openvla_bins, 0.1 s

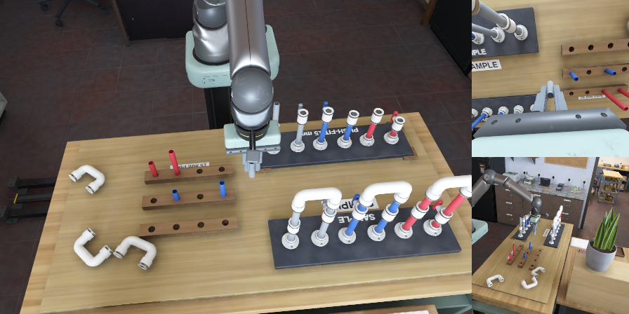R 36 18 787, 4 61 79, -100 9 -2, 13. Base. Camera 803, -4 -60 -80

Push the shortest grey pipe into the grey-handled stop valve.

140 112 130 128 128 128 1 128 128 128
